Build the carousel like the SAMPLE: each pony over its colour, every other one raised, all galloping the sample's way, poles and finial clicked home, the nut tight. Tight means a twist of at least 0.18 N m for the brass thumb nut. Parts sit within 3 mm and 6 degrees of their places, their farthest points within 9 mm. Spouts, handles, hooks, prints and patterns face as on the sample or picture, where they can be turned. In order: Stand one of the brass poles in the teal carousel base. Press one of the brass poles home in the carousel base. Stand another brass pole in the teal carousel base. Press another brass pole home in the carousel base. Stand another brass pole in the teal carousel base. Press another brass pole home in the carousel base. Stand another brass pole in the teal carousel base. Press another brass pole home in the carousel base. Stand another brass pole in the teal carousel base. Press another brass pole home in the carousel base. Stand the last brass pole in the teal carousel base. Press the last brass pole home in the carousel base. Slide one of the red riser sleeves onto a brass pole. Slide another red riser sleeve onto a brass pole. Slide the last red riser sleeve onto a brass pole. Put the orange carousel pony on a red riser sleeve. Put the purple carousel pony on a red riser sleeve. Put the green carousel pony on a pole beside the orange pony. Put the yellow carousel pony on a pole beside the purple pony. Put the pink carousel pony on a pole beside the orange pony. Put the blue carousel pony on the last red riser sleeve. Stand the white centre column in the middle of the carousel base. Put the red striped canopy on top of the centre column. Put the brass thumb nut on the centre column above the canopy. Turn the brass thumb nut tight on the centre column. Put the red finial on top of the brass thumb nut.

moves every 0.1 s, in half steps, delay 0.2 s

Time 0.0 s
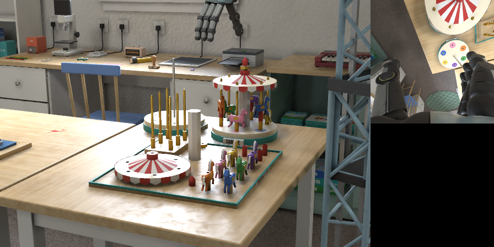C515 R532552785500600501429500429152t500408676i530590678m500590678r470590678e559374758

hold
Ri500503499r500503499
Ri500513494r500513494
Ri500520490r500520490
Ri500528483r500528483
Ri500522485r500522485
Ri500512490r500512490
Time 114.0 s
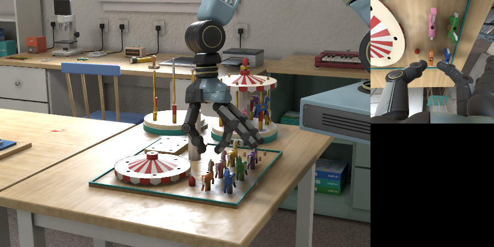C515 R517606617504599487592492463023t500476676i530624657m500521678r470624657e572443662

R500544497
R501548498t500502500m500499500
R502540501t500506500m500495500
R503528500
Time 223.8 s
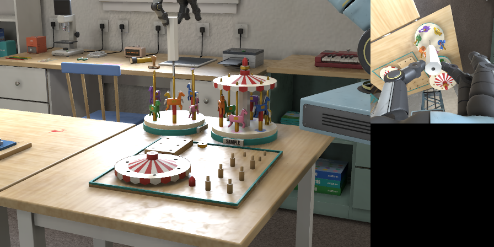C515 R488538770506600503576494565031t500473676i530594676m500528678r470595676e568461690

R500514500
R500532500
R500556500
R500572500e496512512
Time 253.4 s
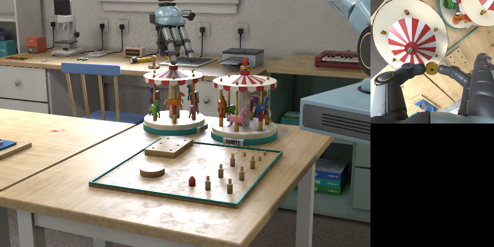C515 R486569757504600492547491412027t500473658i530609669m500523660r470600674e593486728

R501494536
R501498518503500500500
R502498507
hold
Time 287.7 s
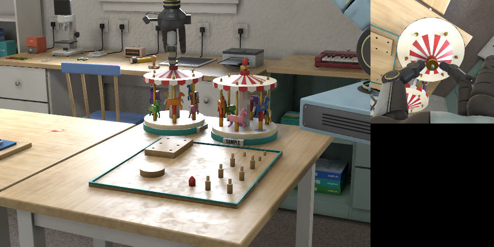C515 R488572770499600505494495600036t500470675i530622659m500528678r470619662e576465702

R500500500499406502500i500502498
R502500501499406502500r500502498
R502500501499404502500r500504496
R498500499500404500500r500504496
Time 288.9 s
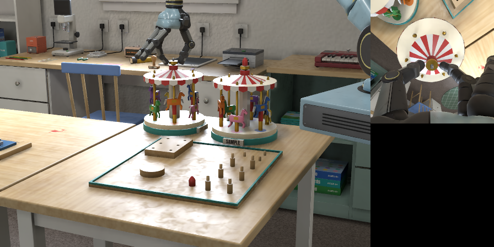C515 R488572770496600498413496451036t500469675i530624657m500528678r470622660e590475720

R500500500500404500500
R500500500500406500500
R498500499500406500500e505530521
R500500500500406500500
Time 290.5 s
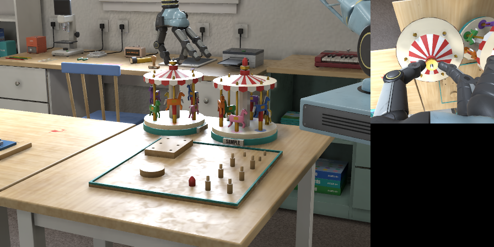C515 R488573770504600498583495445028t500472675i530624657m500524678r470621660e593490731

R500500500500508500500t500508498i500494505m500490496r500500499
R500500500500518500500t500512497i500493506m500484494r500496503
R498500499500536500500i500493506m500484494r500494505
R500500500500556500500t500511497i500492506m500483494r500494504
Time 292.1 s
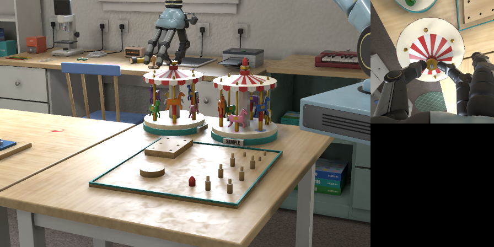C515 R488573770496600497428495431024t500474676i530600674m500521678r470600674e591478722

R500500500498592499500
R500500500500594500500
R502500501500594500500
R500500500501592498500e482482474
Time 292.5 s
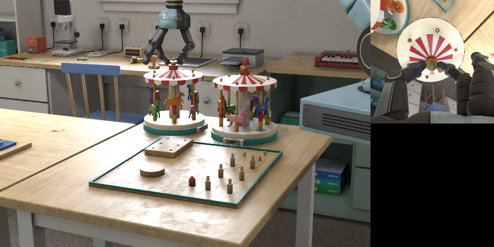C515 R488573771495600499401495490024t500474676i530599675m500521678r470595676e589473717

R500500500501592498500
R500500500500594500500
R500500500500594500500
R500500500500592500500
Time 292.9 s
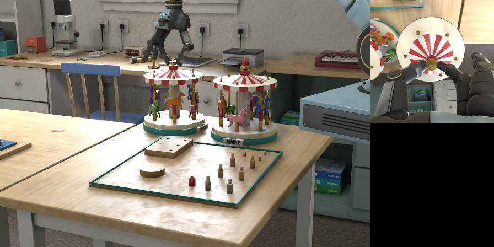C515 R488573771496600502415495553024t500474676i530599675m500521678r470595676e585468711

R500500500501592498500
R501500498501594498500
R500500500501594498500e475496477
R500500500500590500500
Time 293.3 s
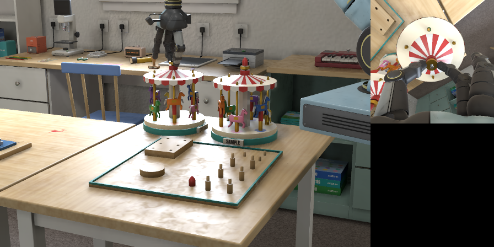C515 R488573771498600504466496594024t500474676i530599675m500521678r470595676e579466705

R500500500500578500500
R501500498501562498500
R501500498501546498500
R500500500500530500500
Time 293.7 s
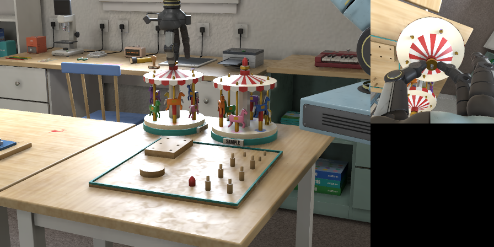C515 R488573771501600504525496597024t500474676i530599675m500521678r470595676e574465701

R500500500500516500500
hold
hold
hold
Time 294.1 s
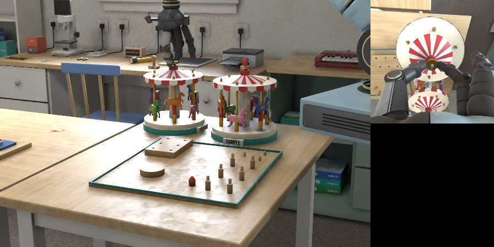C515 R488573771502600504543495590024t500474676i530599675m500521678r470595676e571465699

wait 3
R500500500500508500500
R500500500500520500500
R501500498500536500500
R501500498500550500500
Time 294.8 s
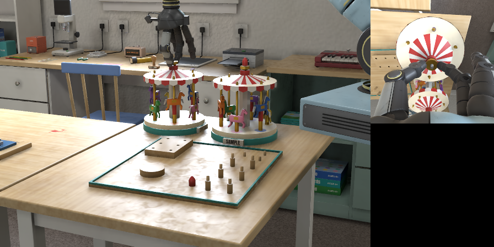C515 R488573771502600504544495590024t500474676i530599675m500521678r470595676e571465699

R500500500500558500500
R500500500501562498500
R501500498501564498500
R501500498500562500500t500512496i500499500m500484494r500499500e488504493
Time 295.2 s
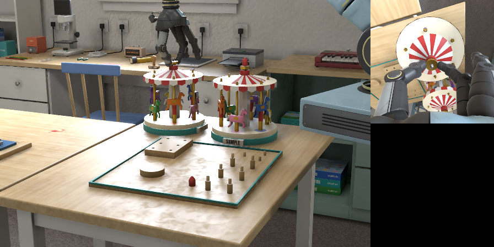C515 R488573771503600503570496571024t500474676i530599675m500521678r470595676e569465697

R501500498500556500500
R500500500500548500500
R498500499501536498500i500497501
R500500500500522500500
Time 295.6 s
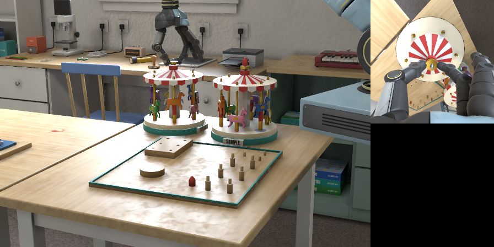C515 R489573771504600502594496535024t500474676i530598675m500521678r470594676e566466695

R501500498500510500500
R501500498500504500500
hold
hold
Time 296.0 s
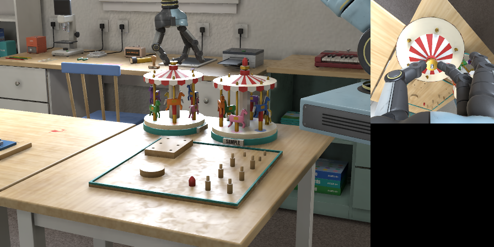C515 R488573771504600501598496517024t500474676i530596676m500522678r470594676e564467694

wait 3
R500500500500506500500
R500500500500516500500
R501500498500530500500
R501500498500540500500
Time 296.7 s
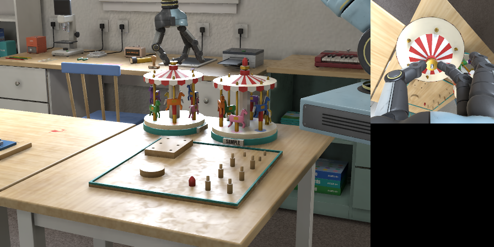C515 R488573771504600501599495515024t500474675i530595676m500522678r470594676e564467694

R500500500500544500500
R500500500500540500500
R500500500500530500500
R498500499500518500500
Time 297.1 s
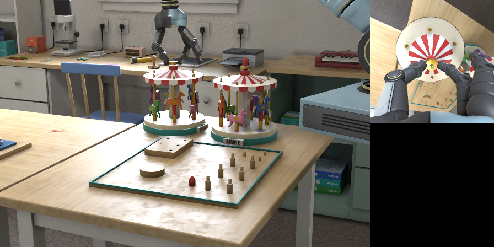C515 R488573771504600500599496490024t500474675i530595676m500522678r470594676e562467692

hold
hold
R500500500500502500500
hold
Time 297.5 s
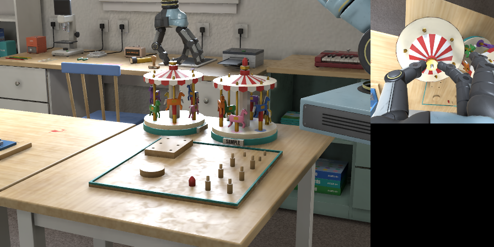C515 R488573770504600499597496476024t500474675i530595676m500522678r470594676e561468692

hold
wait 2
R501500498500506500500
R500500500500516500500
R498500499500530500500
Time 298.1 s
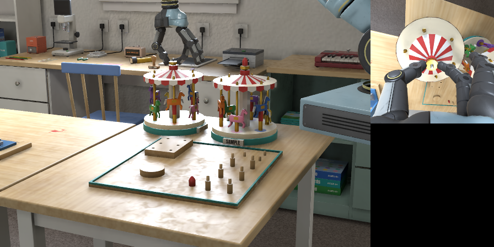C515 R488573771504600499597496475024t500474675i530595676m500522678r470594676e561468692

R498500499500542500500
R500500500500544500500e494504498
R500500500500540500500
R500500500500530500500
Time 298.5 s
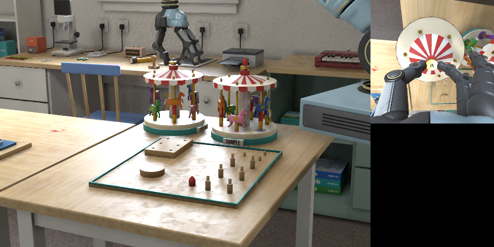C515 R488573770504600498591496458024t500474675i530595676m500522678r470594676e560468691

R500500500501520498500i500499500m500484495
hold
R500500500500504500500
hold
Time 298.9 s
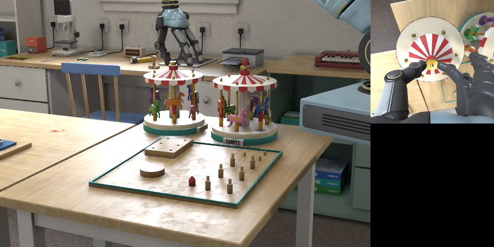C515 R488573770504600498579496439024t500474675i530595676m500522678r470594676e559469690

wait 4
Rt500506498m500491497
Rt500499500m500499500
Rm500501500
Rt500499500
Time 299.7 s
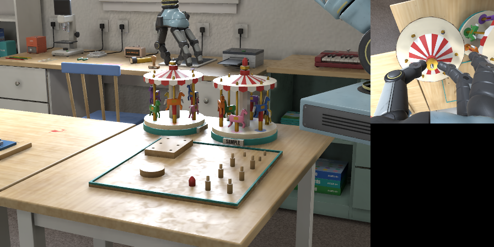C515 R488573770504600498579496439025t500474675i530594676m500523678r470594676e559469690

Rm500501500
Rt500499500i500502499m500501500r500502499
Rt500496500m500504500
Rt500495500
Rt500497500i500503499r500503499
Rt500499500i500515492r500515492
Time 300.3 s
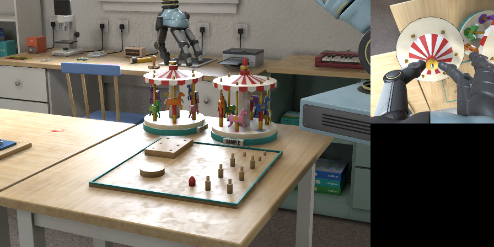C515 R488573770504600498578496438031t500472676i530595675m500525678r470595675e559469690

R500500500500494500500t500501500i500520488r500520489
R500500500500486500500i500519488r500519488
R500500500500468500500i500515489r500514490
R500500500500448500500r500509492
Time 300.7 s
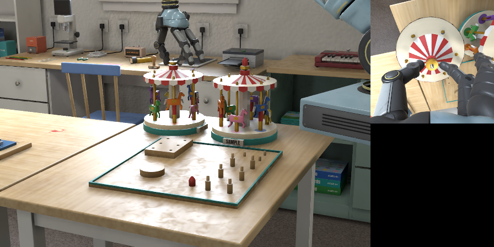C515 R488573770504600498579496439036t500469676i530608669m500528678r470608669e559469690

R502498501500428500500i500506495r500507495
R500498500499414502500i500504497
R502500501499406502500e526492519
R500500500500404500500
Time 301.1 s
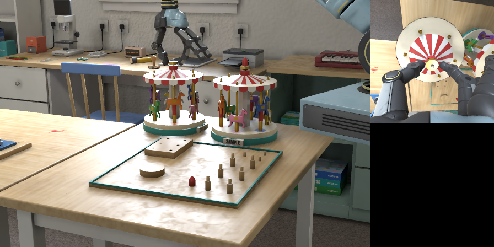C515 R488573770505600499595495469036t500470676i530622659m500528678r470622659e560468691

R501500498500404500500
R500500497500404500500
R502500501499404502500
R502498501499406502500e531494522
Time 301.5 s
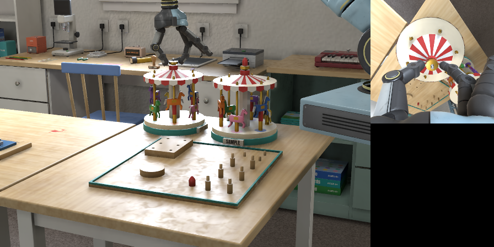C515 R488573770504600502593495535036t500470676i530625657m500528678r470624657e565467694

R500498500499406502500
R500498500500406500500
R500500500500406500500
R500500500499408502500
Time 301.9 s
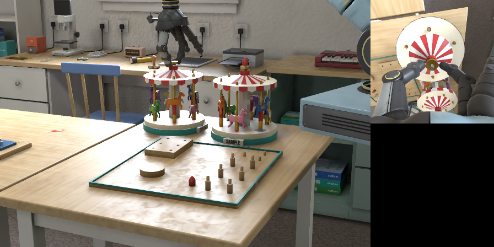C515 R488573771502600504550495586036t500470676i530625657m500528678r470624657e571465698

R502500501499418502500
R502500501499432502500m500499499e527502524
R501500498500452500500t500504500m500495499
R502500501500470500500t500505500m500495500
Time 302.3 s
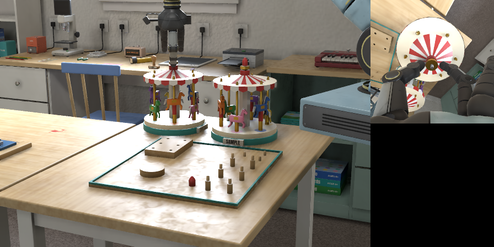C515 R488573771499600505489495599036t500470676i530625657m500528678r470624657e576465702

R500500500500484500500
Rt500505500m500496500
R500498500t500499500m500495500
Rt500502499m500496499
